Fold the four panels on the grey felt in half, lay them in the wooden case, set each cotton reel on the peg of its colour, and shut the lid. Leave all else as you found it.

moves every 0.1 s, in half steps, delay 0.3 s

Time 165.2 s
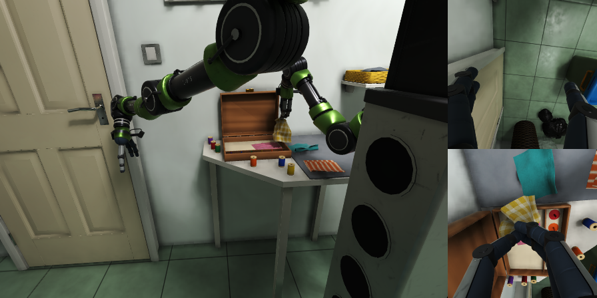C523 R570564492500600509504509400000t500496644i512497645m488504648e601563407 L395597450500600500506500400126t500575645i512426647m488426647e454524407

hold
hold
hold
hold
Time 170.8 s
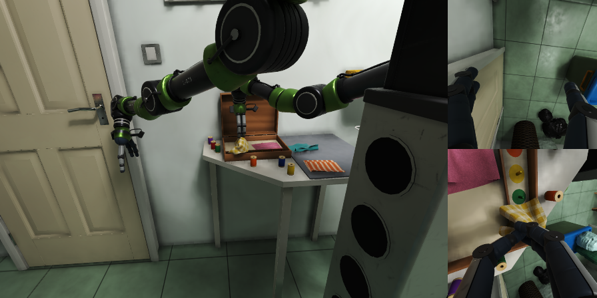C523 R518581477502593462504462408000t500496644i512497645m488504648e573534415 L395597450500600500506500400126t500575645i512426647m488426647e454524407

R502524531520500501500
R501522533522500501500
R501522533522500501500
R501520535522500501500
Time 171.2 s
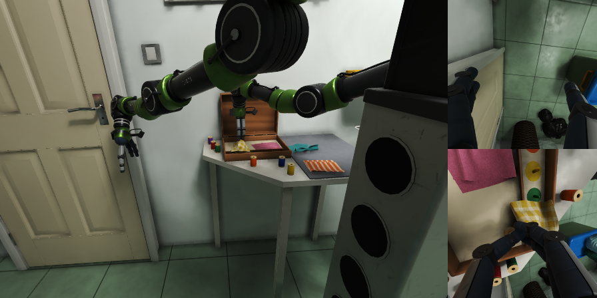C523 R518586482502595469504469405000t500496644i512497645m488504648e573533416 L395597450500600500506500400126t500575645i512426647m488426647e454524407

R499520534522500503500
R501518536522500503500
R501516536522500501500
R501516536522500501500
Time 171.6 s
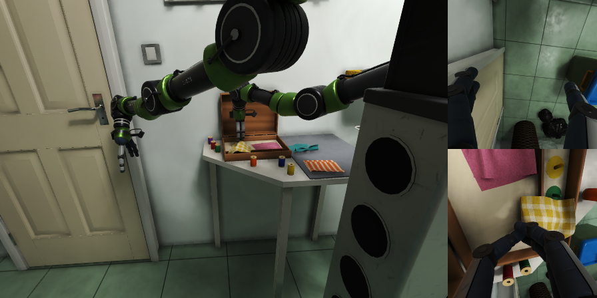C523 R518590489502598481504481402000t500496644i512497645m488504648e573535415 L395597450500600500506500400126t500575645i512426647m488426647e454524407

R501516536522500501500
R499514536522500501500
R501514535522500501500
R501512533520500501500
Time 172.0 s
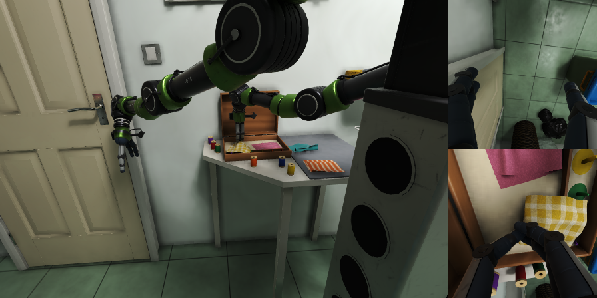C523 R517593495501600493504493400000t500496644i512497645m488504648e574535415 L395597450500600500506500400126t500575645i512426647m488426647e454524407

R502512529518500503500
R500508524516500502500
R501506520512500502500
R502504516510500501500
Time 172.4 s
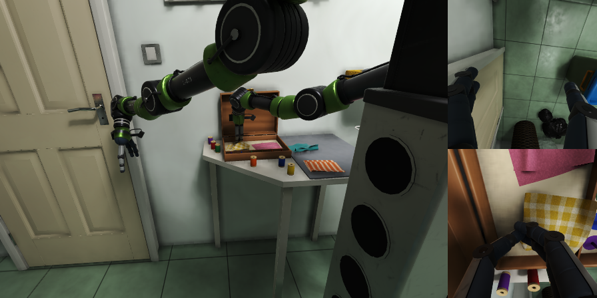C523 R517596502500600504505504400000t500496644i512497645m488504648e573535415 L395597450500600500506500400126t500575645i512426647m488426647e454524407

R502502512508500501500
hold
hold
hold
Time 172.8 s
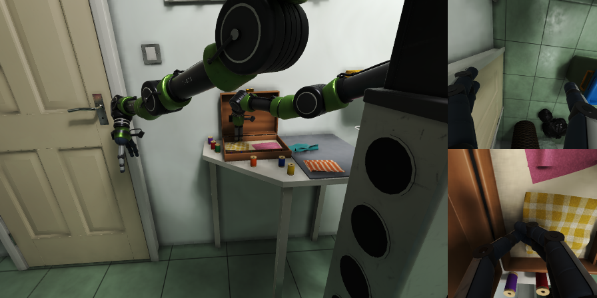C523 R516597505499600510504510401000t500496644i512497645m488504648e573534416 L395597450500600500506500400126t500575645i512426647m488426647e454524407

R505498497
hold
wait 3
R505496495
hold
